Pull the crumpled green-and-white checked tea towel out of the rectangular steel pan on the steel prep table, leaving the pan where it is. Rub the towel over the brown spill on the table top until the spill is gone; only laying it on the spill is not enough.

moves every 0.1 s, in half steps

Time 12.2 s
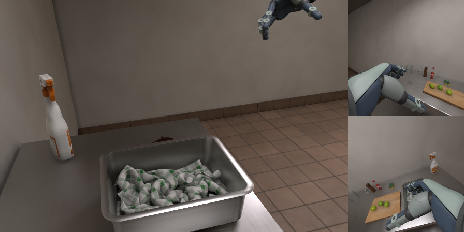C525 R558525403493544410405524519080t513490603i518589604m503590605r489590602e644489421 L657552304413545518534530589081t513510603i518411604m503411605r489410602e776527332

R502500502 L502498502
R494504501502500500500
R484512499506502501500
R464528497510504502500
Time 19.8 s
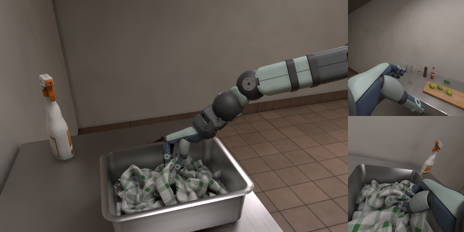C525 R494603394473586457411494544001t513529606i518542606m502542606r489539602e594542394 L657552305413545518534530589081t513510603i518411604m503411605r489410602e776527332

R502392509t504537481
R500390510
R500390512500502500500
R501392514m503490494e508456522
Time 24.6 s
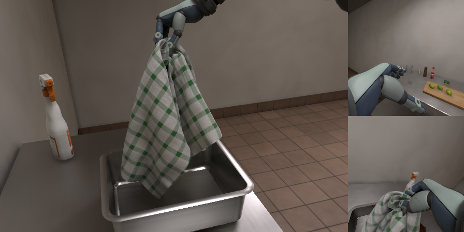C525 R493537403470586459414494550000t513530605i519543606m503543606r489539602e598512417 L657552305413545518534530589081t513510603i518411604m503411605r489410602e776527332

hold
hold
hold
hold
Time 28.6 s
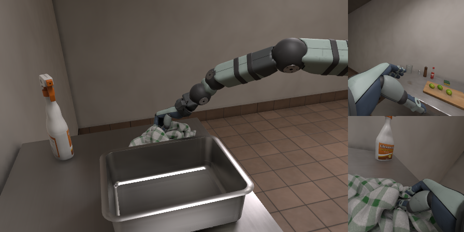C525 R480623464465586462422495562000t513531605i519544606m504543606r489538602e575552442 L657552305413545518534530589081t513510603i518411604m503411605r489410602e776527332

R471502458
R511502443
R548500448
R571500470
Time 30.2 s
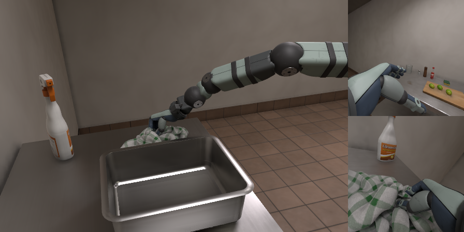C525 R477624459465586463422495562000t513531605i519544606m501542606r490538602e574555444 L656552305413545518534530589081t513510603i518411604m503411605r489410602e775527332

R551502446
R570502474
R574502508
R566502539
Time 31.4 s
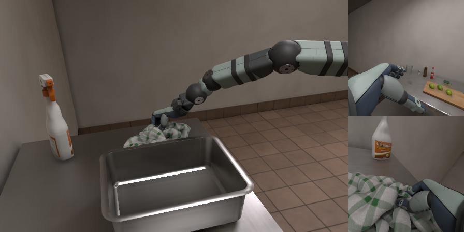C525 R478624466465586463422495562000t514531605i519544606m501542605r490536601e575555449 L657552305413545518534530589081t513510603i518411604m503411605r489410602e775527332

R482504442
R494504464i496478489
hold
hold
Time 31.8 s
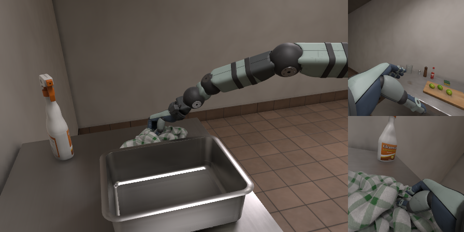C525 R476624461465586463422495562000t514531605i519544606m501542606r490537601e574556445 L657552304413545518534530589081t513510603i518411604m503411605r489410602e775527332

hold
R502486500
R502468498500500502500
R502440498499498504500
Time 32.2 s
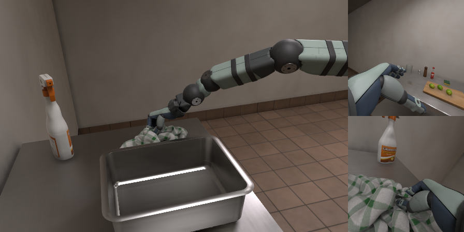C525 R476620460465586463421494562000t514531605i519544606m501542606r490538602e574553445 L656552304413545518534530589081t513510603i518411604m503411605r489410602e776527332

R504410501501498506500
R505394505501498506500
R505390507501498506500
R504392511501498506500
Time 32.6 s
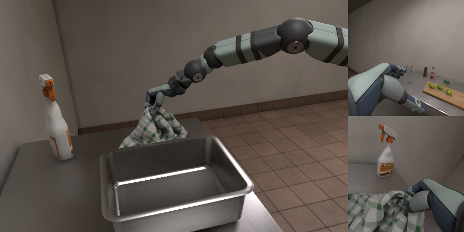C525 R476598461461584462421490560000t514531605i519544606m501542606r490539602e577539444 L657552305413545518534530589081t513510603i518411604m503411605r489410602e776527332

R504392513501496506500
R503394517501496506500
R503394517500496508500e516464511
R505394519502496509500
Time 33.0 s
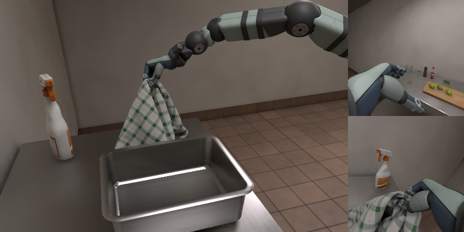C525 R476576465458582462420486558000t514531605i519544606m501542606r490539602e581529446 L656552305413545518534530589081t513510603i518411604m503411605r489410602e776527332

R505392519502496509500
R504394521500496508500
R504404521500496508500
R505428517501498506500
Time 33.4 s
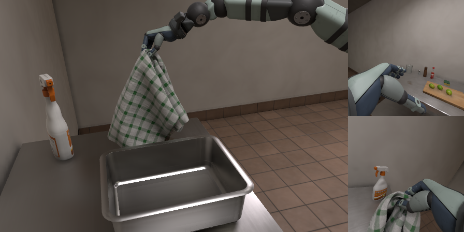C525 R476555469454580462419481556000t514531605i519544606m501542606r490539602e585524452 L657552305413545518534530589081t513510603i518411604m503411605r489410602e776527332

R504452511
R504476503500500502500
hold
hold
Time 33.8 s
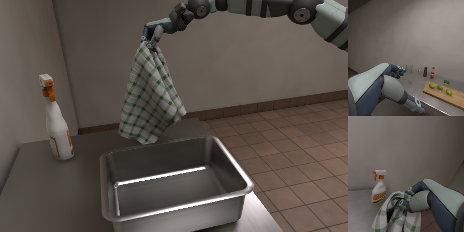C525 R476551470454580461419480556000t514531605i519544606m501542606r490539602e586523455 L656552305413545518534530589081t513510603i518411604m503411605r489410602e776527332

R504496501
hold
hold
hold
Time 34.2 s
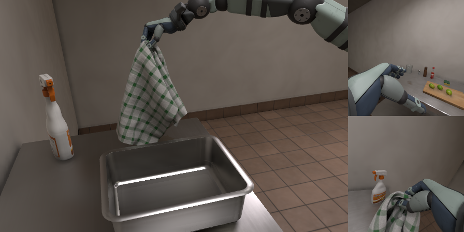C525 R476551470454580461419480556000t514531605i519544606m501542606r490539602e586523455 L656552305413545518534530589081t513510603i518411604m503411605r489410602e776527332

hold
hold
hold
hold
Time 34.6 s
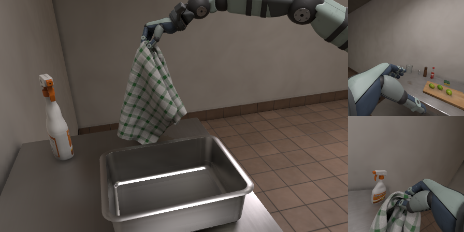C525 R476551470454580461419480556000t514531605i519544606m501542606r490539602e586523455 L656552305413545518534530589081t513510603i518411604m503411605r489410602e776527332

hold
hold
hold
hold
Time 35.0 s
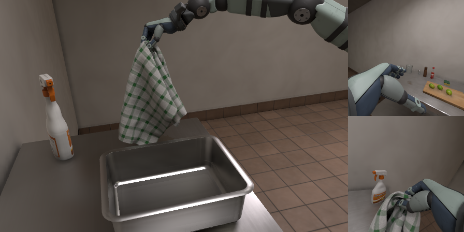C525 R476551470454580461419480556000t514531605i519544606m501542606r490539602e586523455 L656552305413545518534530589081t513510603i518411604m503411605r489410602e776527332

hold
hold
hold
hold
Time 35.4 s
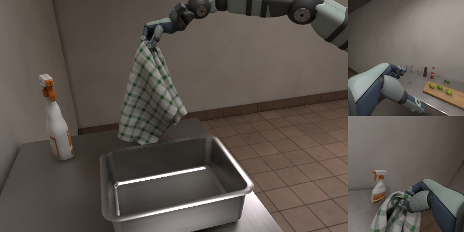C525 R476551470454580461419480556000t514531605i519544606m501542606r490539602e586523455 L656552305413545518534530589081t513510603i518411604m503411605r489410602e776527332

hold
hold
hold
hold
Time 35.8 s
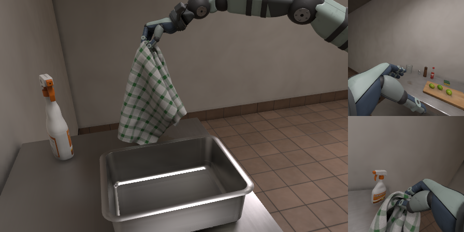C525 R476551470454580461419480556000t514531605i519544606m501542606r490539602e586523455 L656552305413545518534530589081t513510603i518411604m503411605r489410602e776527332

hold
hold
hold
hold
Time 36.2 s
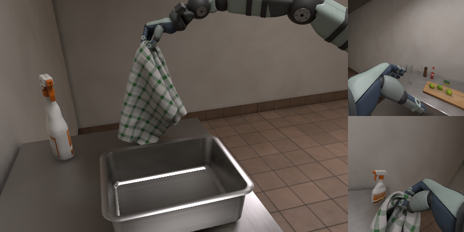C525 R476551470454580461419480556000t514531605i519544606m501542606r490539602e586523455 L656552305413545518534530589081t513510603i518411604m503411605r489410602e776527332

hold
hold
hold
hold
